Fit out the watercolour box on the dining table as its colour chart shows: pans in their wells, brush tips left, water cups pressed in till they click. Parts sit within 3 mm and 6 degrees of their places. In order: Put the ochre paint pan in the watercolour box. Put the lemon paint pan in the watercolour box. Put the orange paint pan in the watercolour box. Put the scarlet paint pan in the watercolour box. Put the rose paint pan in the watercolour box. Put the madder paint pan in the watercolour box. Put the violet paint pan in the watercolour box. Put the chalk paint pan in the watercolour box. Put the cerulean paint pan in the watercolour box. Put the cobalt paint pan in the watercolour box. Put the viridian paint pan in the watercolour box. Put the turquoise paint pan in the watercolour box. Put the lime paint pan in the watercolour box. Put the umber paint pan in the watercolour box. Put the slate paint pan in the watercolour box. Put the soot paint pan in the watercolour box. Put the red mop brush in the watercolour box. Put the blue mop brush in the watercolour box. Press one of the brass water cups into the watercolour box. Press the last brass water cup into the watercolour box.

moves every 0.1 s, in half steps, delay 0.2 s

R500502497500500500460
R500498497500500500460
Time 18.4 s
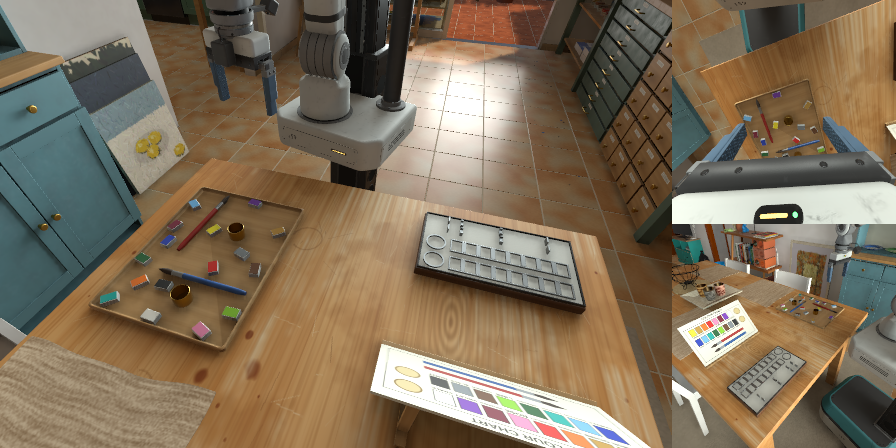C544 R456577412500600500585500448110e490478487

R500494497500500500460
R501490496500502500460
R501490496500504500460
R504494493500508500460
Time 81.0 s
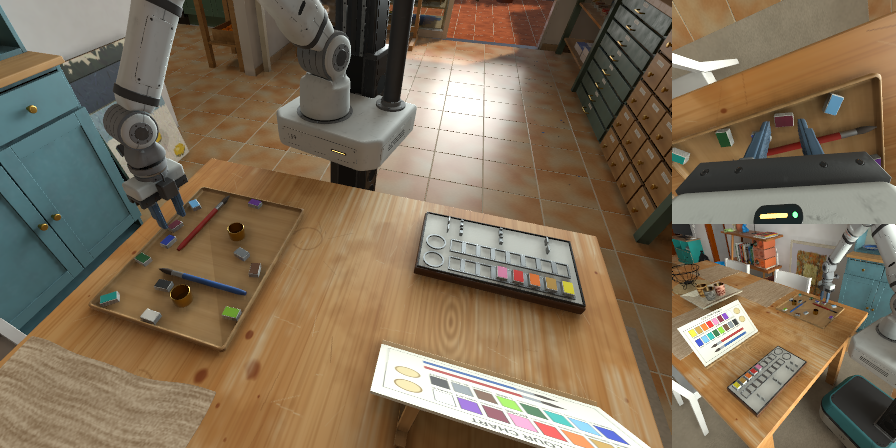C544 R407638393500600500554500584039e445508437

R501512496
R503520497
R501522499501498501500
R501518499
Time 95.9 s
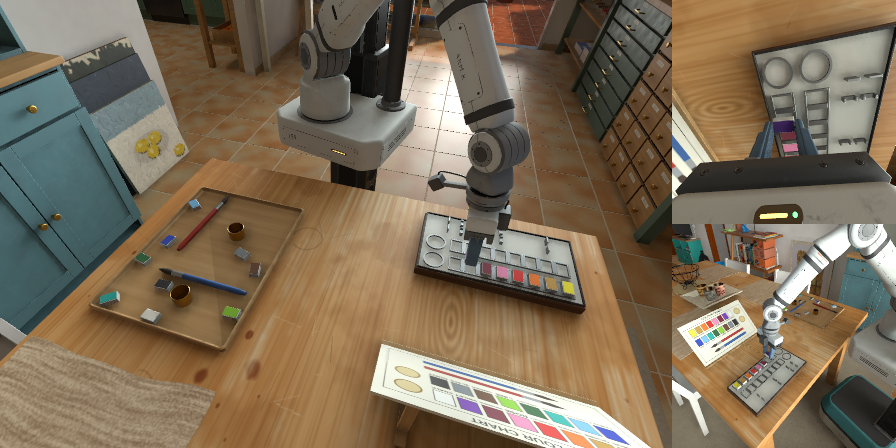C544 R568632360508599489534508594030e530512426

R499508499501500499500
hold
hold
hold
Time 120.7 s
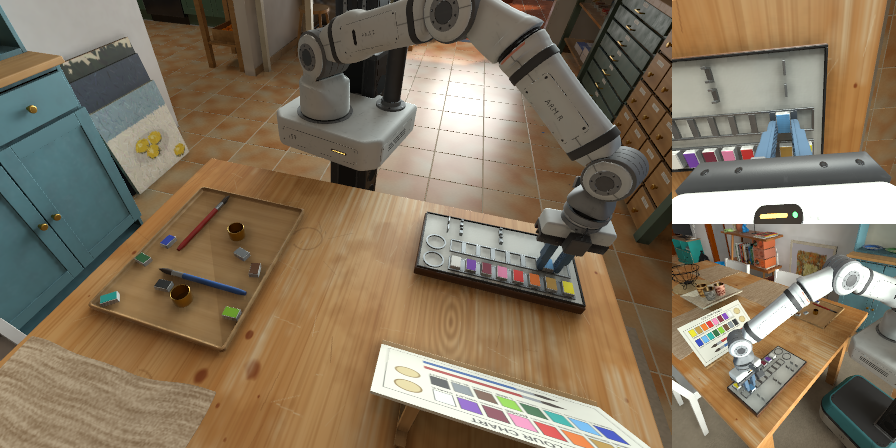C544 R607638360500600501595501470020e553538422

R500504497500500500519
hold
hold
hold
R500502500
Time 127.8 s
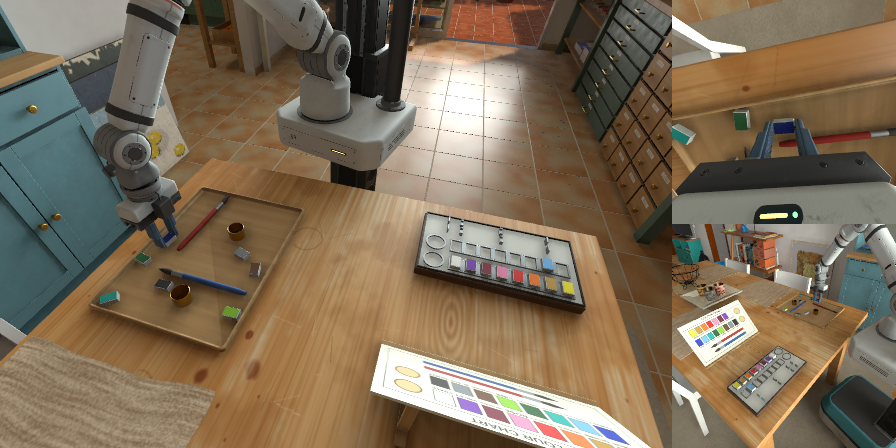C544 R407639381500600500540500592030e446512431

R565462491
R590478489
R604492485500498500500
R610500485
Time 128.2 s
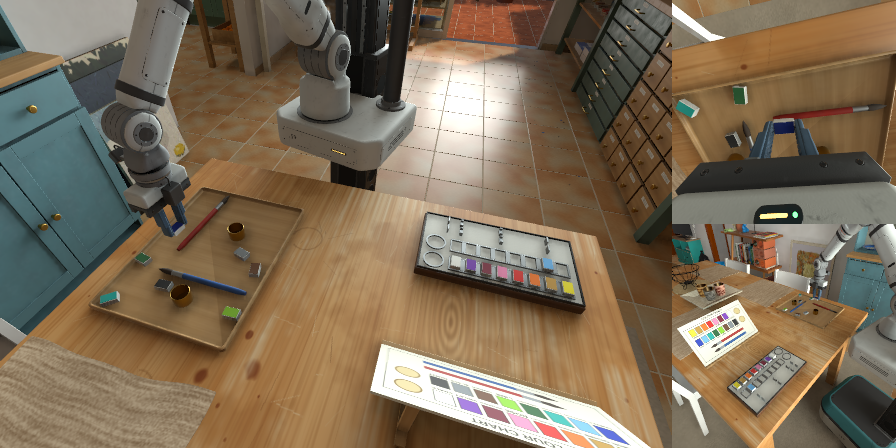C544 R420630380500600499539501592030e455505433

R612504485500498497500
R612504485
R614504486499498499500
R613502488497498497500
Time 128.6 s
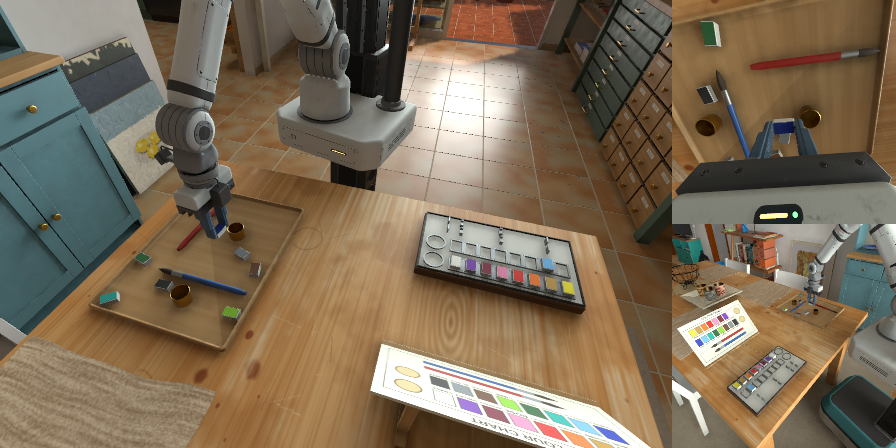C544 R444630377500600499538501593030e467501432

R611504486
R611504484
R612504485498498496500
R612502485
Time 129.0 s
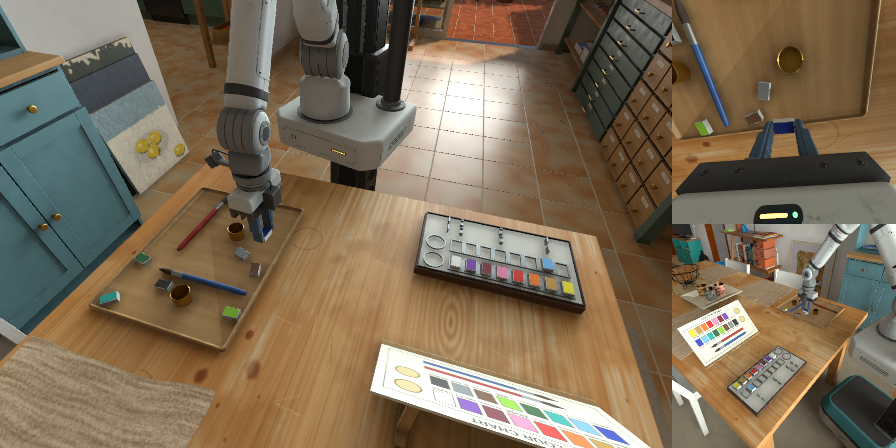C544 R468630375501600498537502593030e480498431

R611502486497498497500
R612504485497498497500
R612504485497498497500
R612504485498498496500
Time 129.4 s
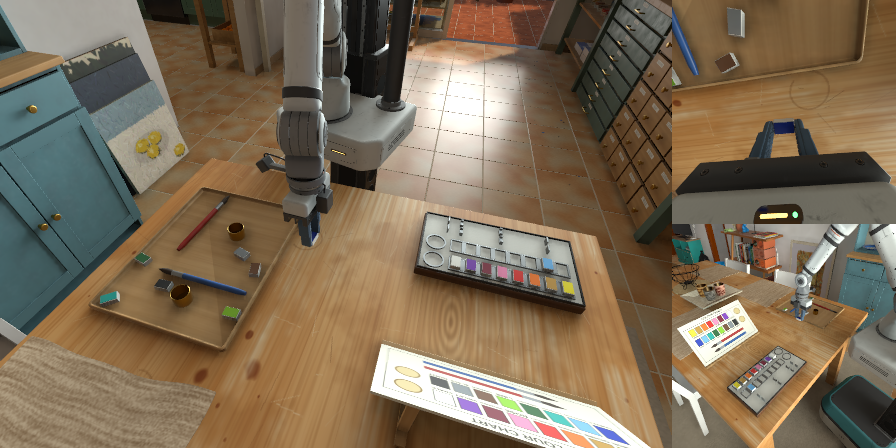C544 R493630372502600496536503593030e492498430

R612504485498498496500
R612502485
R611502486497500497500
R612502485497498497500
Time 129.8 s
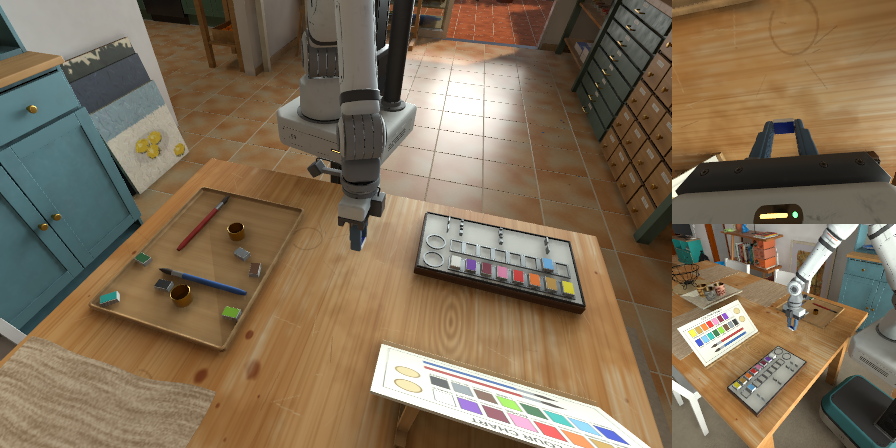C544 R517630369504600494535504594030e504500430

R612504485497498497500
R612504485497498497500
R611504486498498496500
R611502486
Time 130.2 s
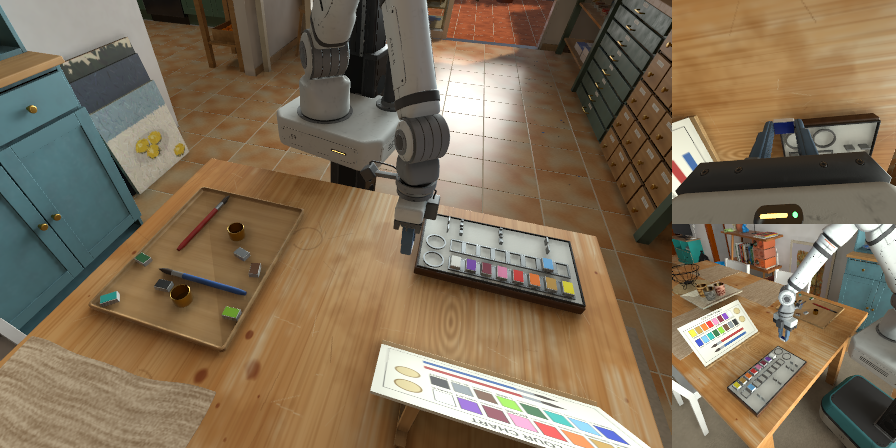C544 R542630367505600492534506594030e516503429

R611504486497500497500
R611504486497498497500
R611502486
R612502485500498497500
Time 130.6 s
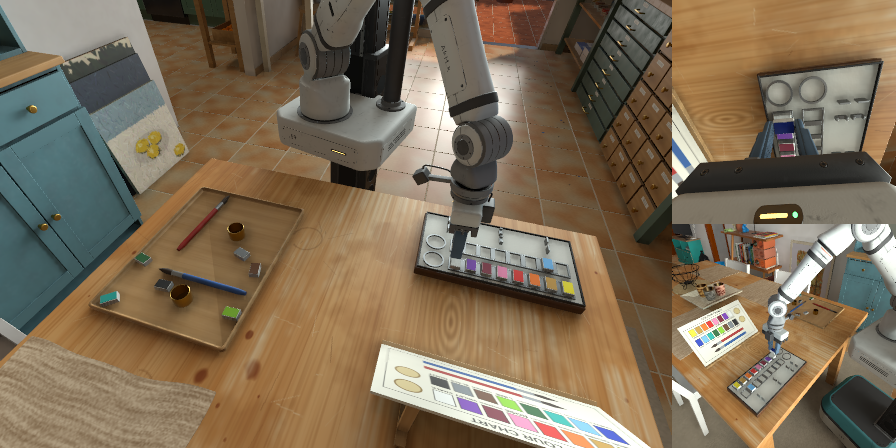C544 R566630364507599490533507594030e528509428

R612504485497498497500
R611504486
R611502486
R608504487500498497500
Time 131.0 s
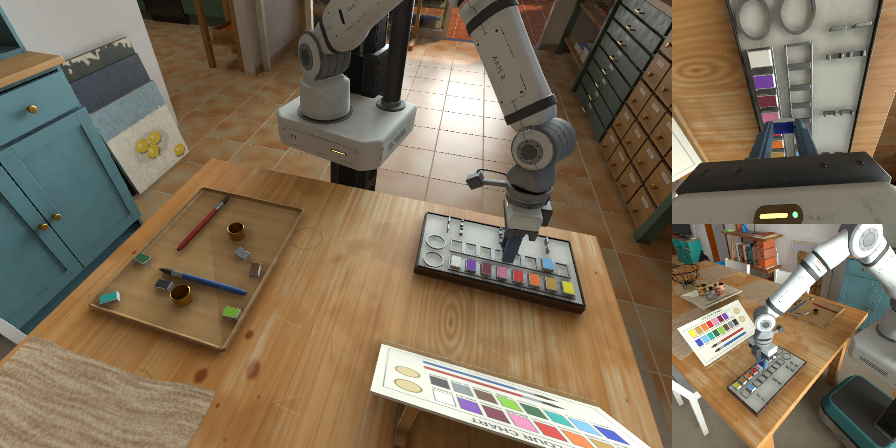C544 R590630362508599489532508594030e540517427

R600506487
R580510488
R553518491499498499500
R528522496
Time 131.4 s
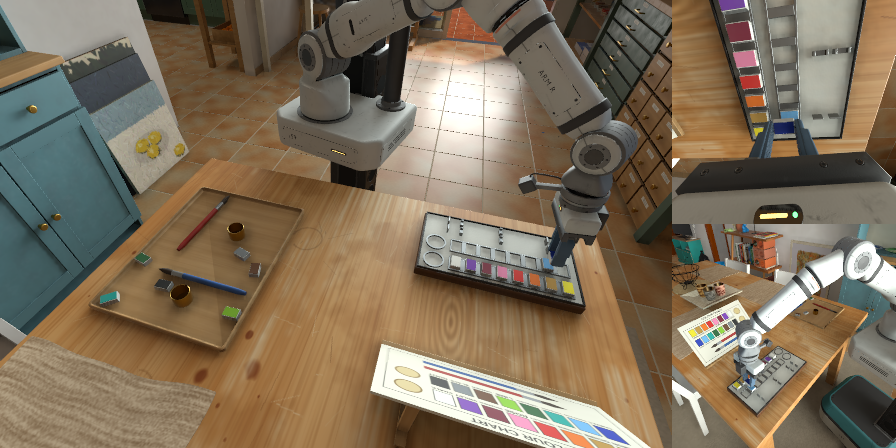C544 R611630359508599489531508595030e551529426

R510518498
R501512499
hold
hold
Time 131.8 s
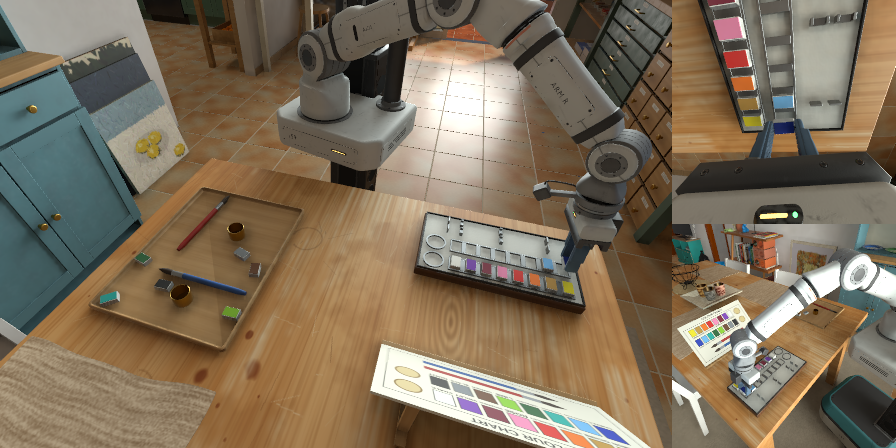C544 R615634359509599489531508595030e553533426

hold
R500512497
R501520496
R501520496
R499514499
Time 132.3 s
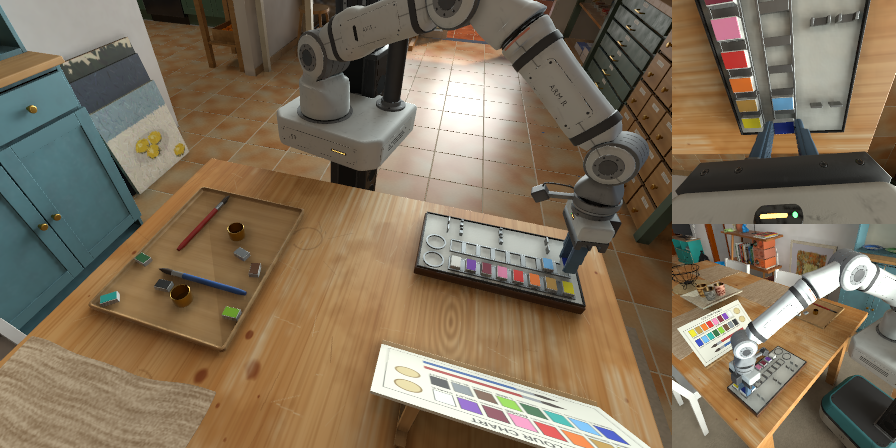C544 R615635359509599489531508595030e554534425

R497508503501500501500
R496506504503500503500
R499508501509500508500
R501508499516500512500
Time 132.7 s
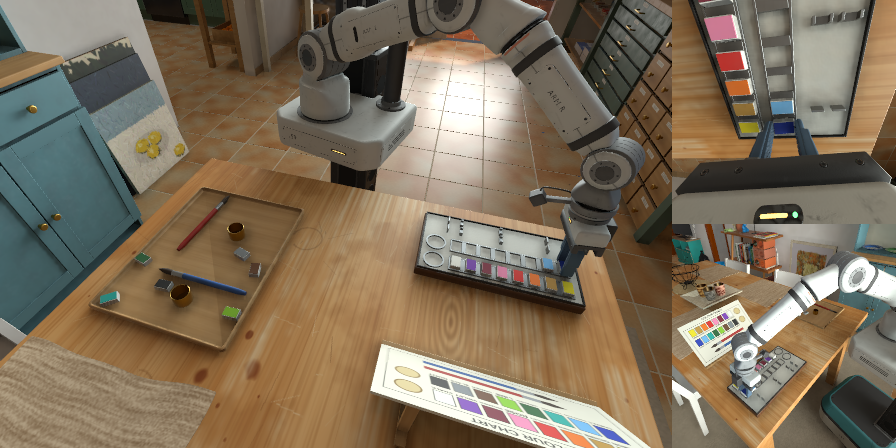C544 R614637360508599490531508595030e554535425

R501510499516500512500
R500508497512500508500
hold
R500504497501500501500
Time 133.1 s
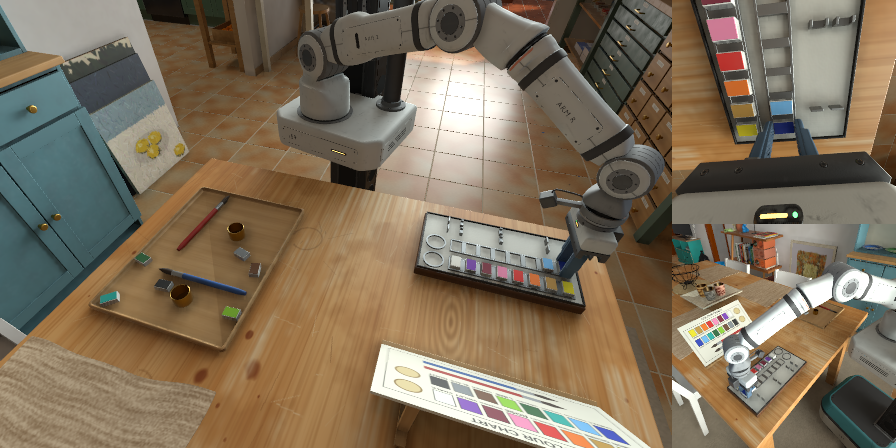C544 R615638360500600500530500595030e556543422

hold
hold
R501504499500500500506
hold
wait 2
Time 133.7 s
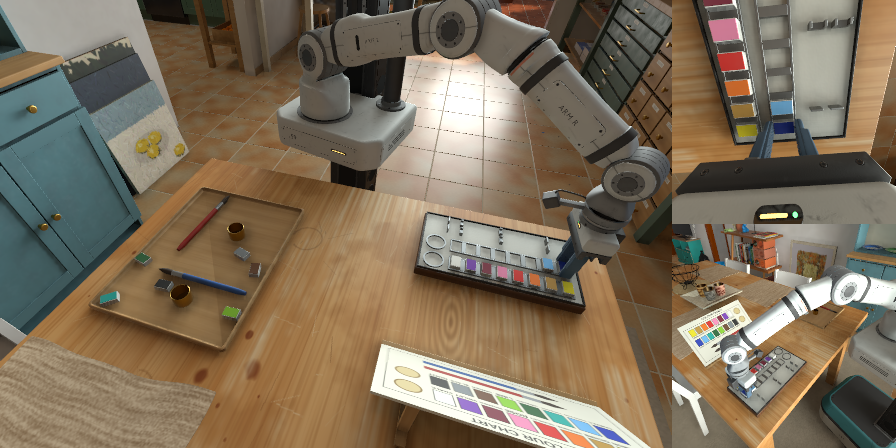C544 R615638360499600500530500595030e556544422

hold
hold
hold
R500494497
R497484497
